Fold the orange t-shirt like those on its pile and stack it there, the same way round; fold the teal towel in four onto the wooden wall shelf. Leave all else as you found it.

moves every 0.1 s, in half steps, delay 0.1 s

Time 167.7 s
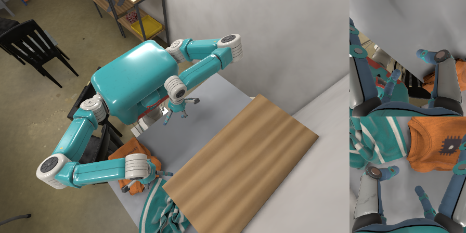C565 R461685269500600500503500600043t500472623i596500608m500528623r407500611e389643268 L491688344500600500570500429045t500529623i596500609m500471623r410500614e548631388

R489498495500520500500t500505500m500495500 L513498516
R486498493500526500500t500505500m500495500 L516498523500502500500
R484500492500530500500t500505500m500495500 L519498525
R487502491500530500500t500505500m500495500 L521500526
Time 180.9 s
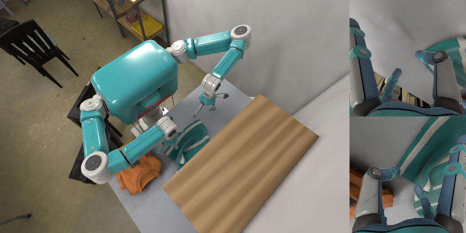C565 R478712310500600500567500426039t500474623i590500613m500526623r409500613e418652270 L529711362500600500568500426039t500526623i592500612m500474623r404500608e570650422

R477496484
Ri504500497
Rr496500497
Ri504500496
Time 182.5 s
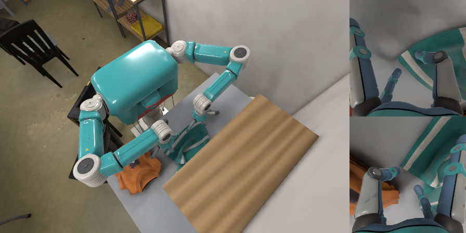C565 R475712308500600500567500426039t500474623i592500612m500526623r407500611e414652269 L520731350500600500567500426039t500526623i592500612m500474623r404500608e568661402

hold
hold
hold
hold
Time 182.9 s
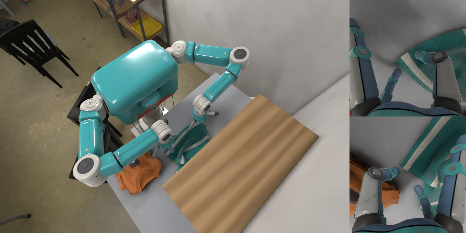C565 R475712308500600500567500426039t500474623i592500612m500526623r407500611e414652269 L520732350500600499567500426039t500526623i592500612m500474623r404500608e568662402

L499500502
L499504502
L497504501
L498504499
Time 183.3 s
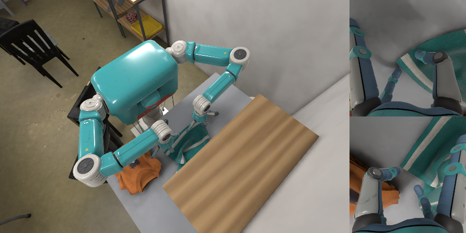C565 R475712308500600500567500426039t500474623i592500612m500526623r407500611e414652269 L520733350500600499567500426039t500526623i592500612m500474623r404500608e568663402

L500504500
L499504502
L499504502
Lt500501500
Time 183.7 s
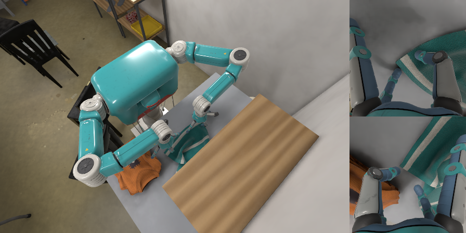C565 R475712308500600500567500426039t500474623i592500612m500526623r407500611e414652269 L520734349500600499567499426038t500526623i592500612m500474623r404500608e568664401

hold
hold
Lt500502501
hold
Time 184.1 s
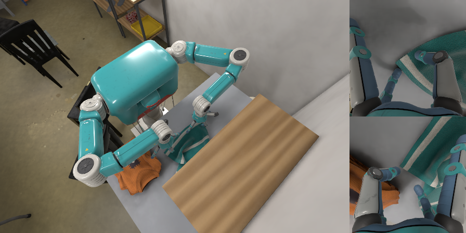C565 R475712308500600500567500426039t500474623i592500612m500526623r407500611e414652269 L520734349500600499568499426038t500526623i592500612m500474623r404500608e568664401

hold
Lt500497501m500505500
Lt500496500
L499504502t500496500m500505500
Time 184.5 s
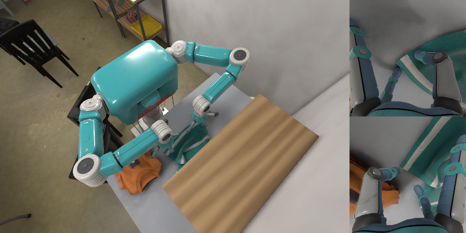C565 R475712308500600500567500426039t500474623i592500612m500526623r407500611e414652269 L520734349500600499568499426034t500524623i592500612m500477623r404500608e568664401

L498504503t500495500m500505500
Lm500505500
Lt500496501m500506500
Lt500501500m500506499
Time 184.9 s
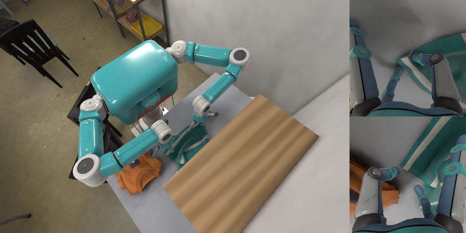C565 R475712308500600500567500426039t500474623i592500612m500526623r407500611e414652269 L520734349500600499568499426026t500520623i592500612m500480624r404500608e568664401

Lt500502500m500507499
Lm500507499
L501502503m500507499
L501502503m500506500
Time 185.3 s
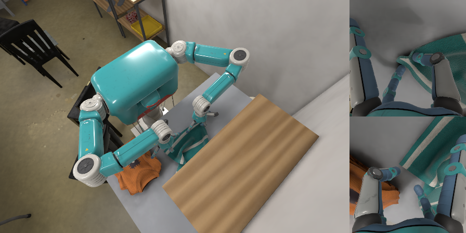C565 R475712308500600500567500426039t500474623i592500612m500526623r407500611e414652269 L519734349500600499567499426021t500520622i592500612m500486624r404500608e568664401

Lt500502501m500506500
Lm500506500
L501504503m500506499
Lm500507501
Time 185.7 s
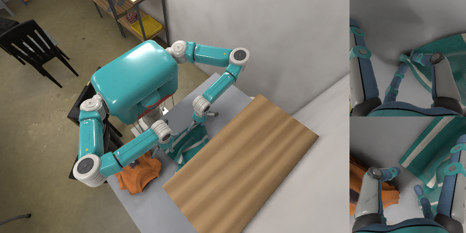C565 R475712308500600500567500426039t500474623i592500612m500526623r407500611e414652269 L519734349500600499567499426014t500520622i592500612m500493624r404500608e568664401

Lm500507502
Lm500507501
Lt500489496i503500498m500517487r502500502
L502504501t500478488i501500500m500530471r505500504
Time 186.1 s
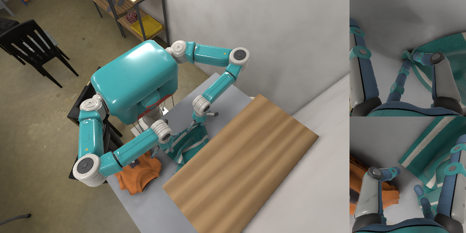C565 R475712308500600500567500426039t500474623i592500612m500526623r407500611e414652269 L519734350500600499567499426007t500521623i593500612m500501625r404500608e568664402

Lt500471481i497500502m500536457r505500504
Li494500505m500535461r505500504
L498502503t500474483i494500504r505500504
Li497500502r505500504
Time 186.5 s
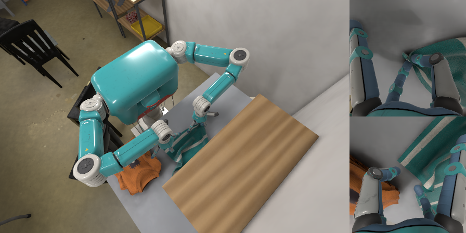C565 R475712308500600500567500426039t500474623i592500612m500526623r407500611e414652269 L520734349500600499567499426001t500517621i587500616m500503622r410500614e568664402

L498504503i498500501r506500504
Li496500503r506500504
Li495500503r505500503
Li497500502r505500503
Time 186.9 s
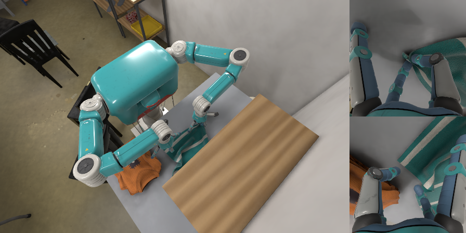C565 R475712308500600500567500426039t500474623i592500612m500526623r407500611e414652269 L520734349500600499568499426001t500517621i583500618m500503622r417500618e568664401

hold
Li499500500
Li499500500r502500501
Li499500500
Li497500501
Li496500502r501500501
Li496500502r502500501
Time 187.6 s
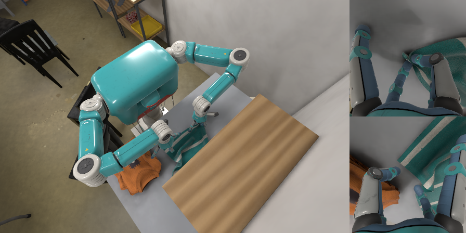C565 R475712308500600500567500426039t500474623i592500612m500526623r407500611e414652269 L520734349500600499568499426001t500517621i579500620m500503622r421500620e568664401

Lr501500500
Li498500501r499500499
Lr501500500
Lr502500501
hold
Lr503500501
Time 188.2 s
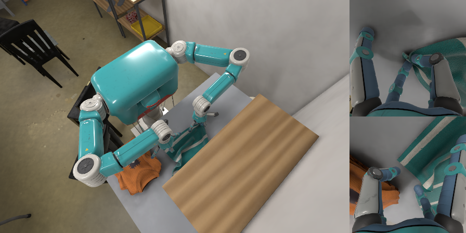C565 R475712308500600500567500426039t500474623i592500612m500526623r407500611e414652269 L520734349500600499568499426001t500517621i576500622m500503622r422500621e568664402

R501498503 L501502506r502500501
R504502505 L505500511
R509508508 L510498517
R514512512 L518496524
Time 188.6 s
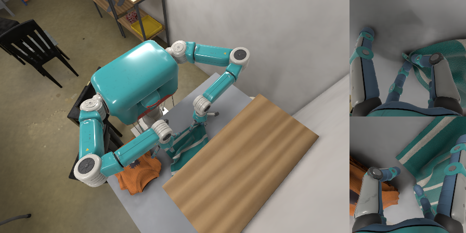C565 R476712308500600500567500426039t500474623i592500612m500526623r407500611e415652269 L520734350500600499567499426001t500517621i576500622m500503622r424500622e568664402

R519516515 L523494530
R520518516 L525490531
R519518518 L525488531
R516516516 L523490530
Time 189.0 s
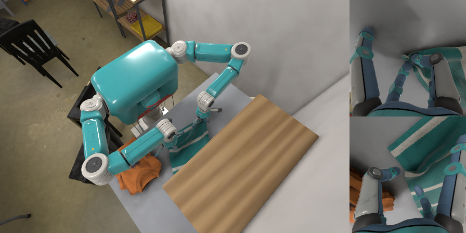C565 R480716311499600500567501426039t500474623i592500612m500526623r407500611e420654271 L525733356500600499567500426001t500517621i576500622m500503622r424500622e570663410

R514514515 L521490526
R511510512 L517492521
R509506508 L512494515
hold
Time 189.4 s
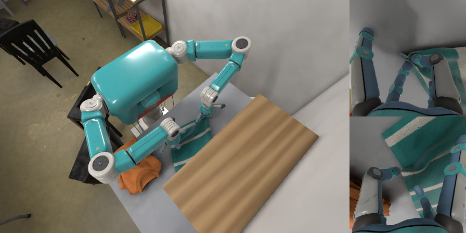C565 R483720314499600500567501426039t500474623i592500612m500526623r407500611e424656272 L530732361500600499568500426001t500517621i576500622m500503622r424500622e572661418

hold
hold
R499498502
R498498503
R493498514500502500500e505490506
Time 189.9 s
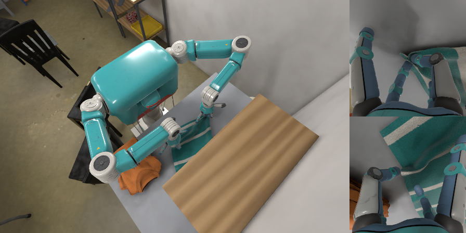C565 R483720314500600500567500426039t500474623i592500612m500526623r407500611e425657272 L530732361500600499567500426001t500517621i576500622m500503622r424500622e572661419

R485498529500508500500e509488508
R481500543500512500500
R475504551500516500500
R475508551498518499500 L499498502
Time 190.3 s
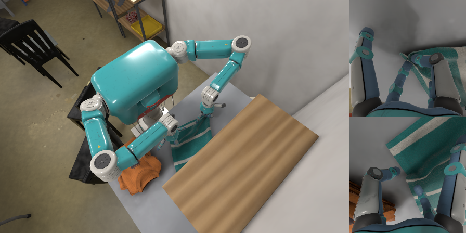C565 R479721322499600500561501421039t500474623i592500612m500526623r407500611e427655274 L530732361500600499567500426001t500517621i576500622m500503622r424500622e572661419

R477510547498520499500
R481514538500520500500
R487518530501518498500
R492528519501512498500
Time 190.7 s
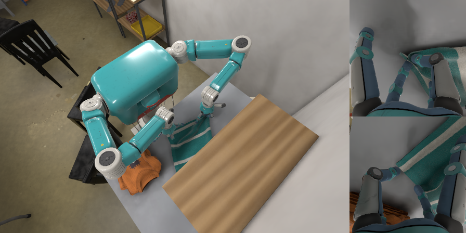C565 R476723330499600500550500414039t500474623i592500612m500526623r407500611e430655276 L530732361500600499567500426001t500517621i576500622m500503622r424500622e572661419

R494536513500508500500
R496536507
R498528503500504500500
R499516502
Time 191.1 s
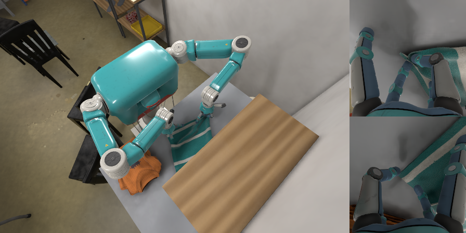C565 R475732332500600500545500411039t500474623i592500612m500526623r407500611e433660276 L530732361500600499567500426001t500517621i576500622m500503622r424500622e572661419

hold
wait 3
R499500502
R499502502
R499504502
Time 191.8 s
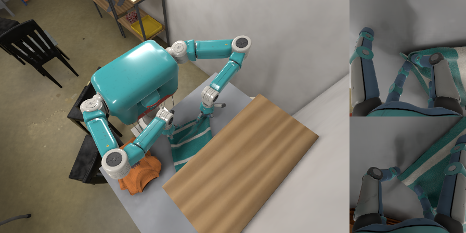C565 R475733332500600500545500410039t500474623i592500612m500526623r407500611e433661276 L530732361500600499567500426001t500517621i576500622m500503622r424500622e572661419

R500504500
R500504500
R497504501
R497504501
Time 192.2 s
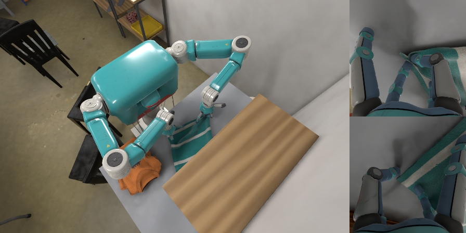C565 R475734332500600500545500410039t500474623i592500612m500526623r407500611e433662276 L530732361500600499567500426001t500517621i576500622m500503622r424500622e572661419

R499504502m500501500
hold
hold
hold
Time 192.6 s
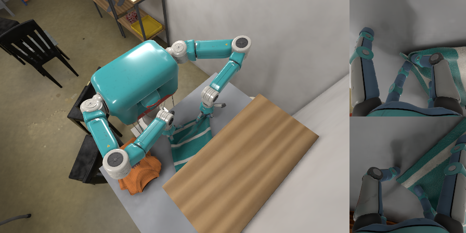C565 R475734332500600500545500410039t500474623i592500612m500526623r407500611e433662276 L530732361500600499567500426001t500517621i576500622m500503622r424500622e572661419

Rm500502501
Rm500502502
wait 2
Rt500505500m500497501
Rm500496500
Rt500505500
Rt500505500m500496500
Rt500505500
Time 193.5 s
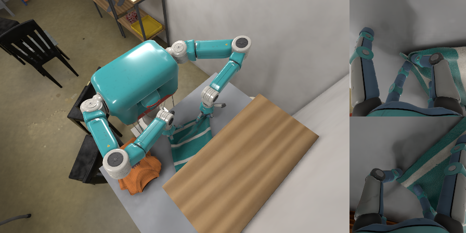C565 R475734332500600500545500410031t500478623i592500612m500523622r407500611e433662276 L530732361500600499567500426001t500517621i576500622m500503622r424500622e572661419

R497504501t500505500m500497501
Rt500505500m500497501
Rt500505500
Rt500505500m500498501
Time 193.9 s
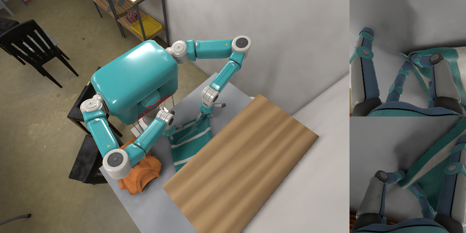C565 R475735332500600500545500410021t500484623i592500612m500519622r407500611e433662276 L530732361500600499567500426001t500517621i576500622m500503622r424500622e572661419

Rt500505500m500498501
Rt500505500m500498501
Rt500505500m500498501
Rt500505500m500498502
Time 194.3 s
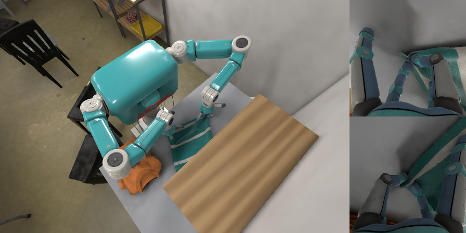C565 R475735332500600500545500410011t500491623i592500612m500515622r406500611e433662276 L530732361500600499567500426001t500517621i576500622m500503622r424500622e572661419

Rt500505500m500498502
Rt500505500m500498502
Rt500506499m500503501
Rt500507496m500494497
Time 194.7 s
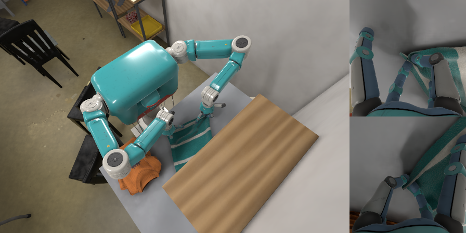C565 R475734332500600500545500410005t500495624i592500612m500513623r406500611e433662276 L530732361500600499567500426001t500517621i576500622m500503622r424500622e572661419

Rt500518487i502500498m500477486r500500499
R499502502t500527477i499500501m500464472r502500502
Rt500529474i497500503m500462467r504500503
R497502501i496500503r505500503
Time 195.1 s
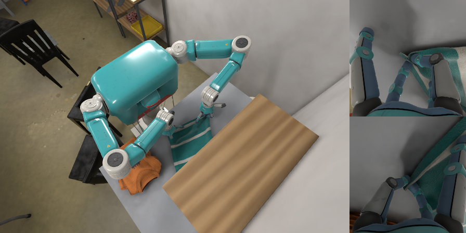C565 R475735332500600500545500410001t500497623i591500613m500512622r408500613e433662276 L530732361500600499567500426001t500517621i576500622m500503622r424500622e572661419

Ri496500503r505500503
Ri496500503r506500504
R499504502r506500503
Rr506500503
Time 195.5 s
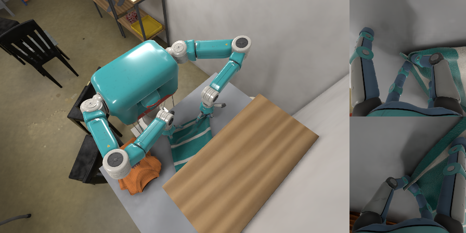C565 R475735332500600500545500411001t500497623i587500616m500511621r414500616e433662276 L530732361500600499567500426001t500517621i576500622m500503622r424500622e572661419

Rr506500503
Rr505500503
Rr504500502
Rr503500502
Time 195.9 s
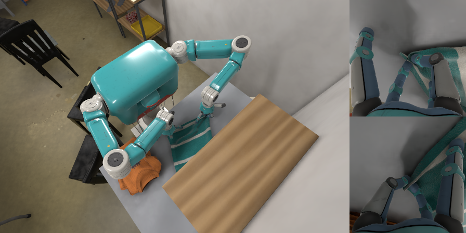C565 R475735332500600500545500410001t500497623i585500617m500511621r422500621e433662276 L530732361500600499567500426001t500517621i576500622m500503622r424500622e572661419

Rr502500501
R498502499
hold
hold
R497504501
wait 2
R497492498500498500500 L496488502500502500500
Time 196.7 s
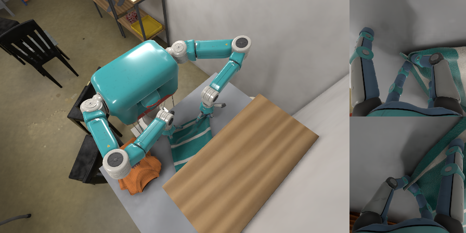C565 R475735332500600500545500410001t500497623i585500617m500511621r425500622e433662276 L530732361500600499567500426001t500517621i576500622m500503622r424500622e572661419

R495480497500494500500 L491478506
R495464494500492500500 L489466509
R495452494500492500500 L485458512500502500500
R493444493499490502500 L485452512
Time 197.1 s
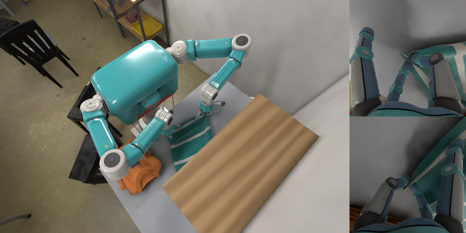C565 R474728331500600500549500413000t500498623i585500617m500511621r425500622e431658275 L528726363500600499566500425001t500517621i576500622m500503622r424500622e572658420

R492440494499488502500 L482450512501502498500
R492438494500488500500 L482446512501502498500e492466502
R493438496500488500500 L482444512502504501500e491464506
R493440496500490500500 L485444512
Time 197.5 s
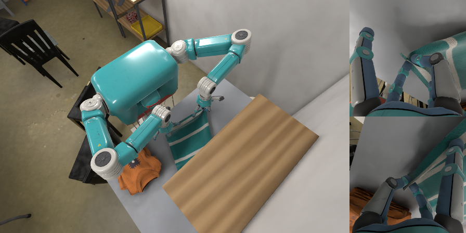C565 R473716329500600500556500417000t500498623i585500618m500511621r425500622e427651275 L524715365500600500565500424001t500517621i576500622m500503622r424500622e570651421

R494440498500492500500 L485446512500500500500
R492440497500494500500 L483444510
R491440499500494500500 L483442510500498500500
R491440499499494502500 L483440510
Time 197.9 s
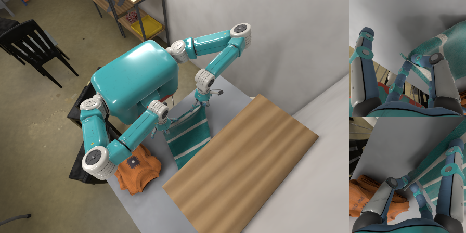C565 R471703329500600500561500420000t500498623i585500618m500511621r425500622e423645275 L521703367500600500565500424001t500517621i576500622m500503622r424500622e568645423

R490440500499494502500 L484440509
R490442500500496500500 L484440509500498500500
R490442500500494500500 L486438510
R492440502500494500500 L486438510
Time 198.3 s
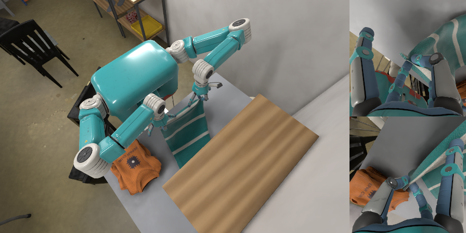C565 R470691328500600500564500423000t500498623i585500618m500511621r425500622e420639276 L518691369500600500566500425001t500517621i576500622m500503622r424500622e566639424

R491440503500494500500 L486440510502498501500
R489440502500494500500e484468509 L486440510e486470507
R491440503 L486440510500498500500
R491440506500496500500 L487438508
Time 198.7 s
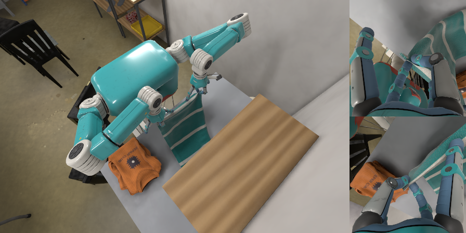C565 R468679329500600500567500426000t500498623i585500618m500511621r425500622e417633278 L516678371500600500567500426001t500517621i576500622m500503622r424500622e563633425

R491442506 L489440509
R491440503 L489440509
R491440506 L489440509
R492440509 L489440509
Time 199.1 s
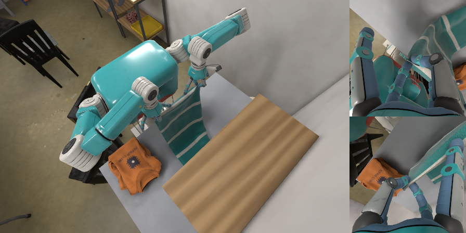C565 R466666329500600500568500426000t500498623i585500618m500511621r425500622e415627281 L514666373500600500567500426001t500517621i576500622m500503622r424500622e560629425

R492440509 L490440510
R490440508 L490440510
R489440509 L490440510
R490444510 L492442509
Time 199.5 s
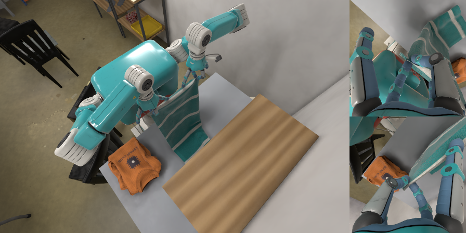C565 R465655331500600500568500426000t500498623i585500618m500511621r425500622e414624284 L512655374500600500567500426001t500517621i576500622m500503622r424500622e558625425

R493448510 L493448507
R494458508e492476519 L494458508
R494468505e489478517 L496470507
R495480504e492486509 L497482505
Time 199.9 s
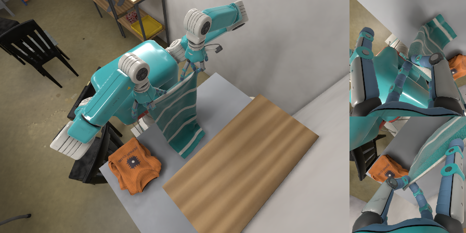C565 R464646332500600500568500426000t500498623i585500618m500511621r425500622e413619288 L511645376500600500567500426001t500517621i576500622m500503622r424500622e555621425

hold
L500498500
hold
hold
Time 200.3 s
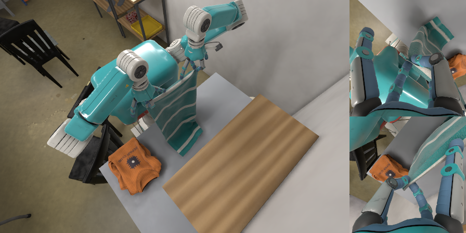C565 R463644333500600500568500426000t500498623i585500618m500511621r425500622e412617289 L511644376500600500567500426001t500517621i576500622m500503622r424500622e555621424

hold
hold
R499496502 L499496502
R499488502e506496499 L499486502e501494498
